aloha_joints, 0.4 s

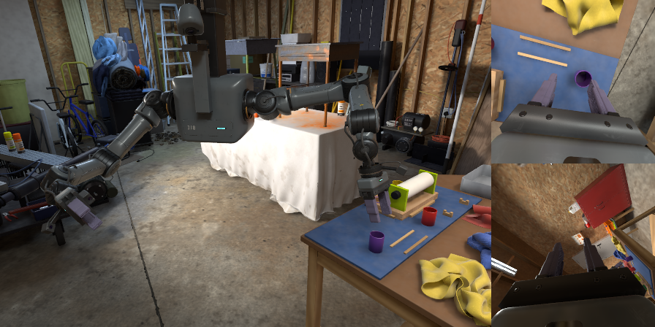R joints 48 24 -28 67 -46 18 -29, 717 -74 223, 48 88 0, -37 20 -91, 40. L joints 27 104 -39 103 -67 -8 -28, 364 661 119, 19 28 -94, 83 -56 0, 60. Torso joints 308. Base. Camera 1276 504 613, -90 -26 -35, -26 96 -4
[0.472, 1.807, -0.688, 1.790, -1.169, -0.142, -0.489, 0.63, 0.834, 0.413, -0.496, 1.175, -0.795, 0.313, -0.505, 0.42, 0.308, 0.000, 0.000, 0.000]

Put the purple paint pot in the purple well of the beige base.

[0.445, 1.707, -0.642, 1.754, -1.179, -0.210, -0.550, 0.63, 0.834, 0.413, -0.496, 1.175, -0.795, 0.313, -0.506, 0.42, 0.308, 0.000, 0.000, 0.000]
